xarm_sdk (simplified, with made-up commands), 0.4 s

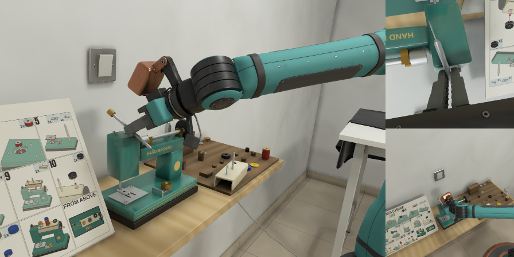R 516 399 206, 81 22 -55, -26 97 0, 7. Base. Camera -19 846 405, 61 -75 -27, -76 -65 7
arm.set_servo_cartesian([516.2, 398.8, 206.4, -179.8, 56.6, -164.7])
arm.set_gripper_position(51)
base.move(0.0, 0.0, 0.0)

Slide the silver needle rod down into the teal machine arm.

arm.set_servo_cartesian([516.5, 399.2, 203.9, -179.8, 56.4, -164.6])
arm.set_gripper_position(53)
base.move(0.0, 0.1, 0.0)
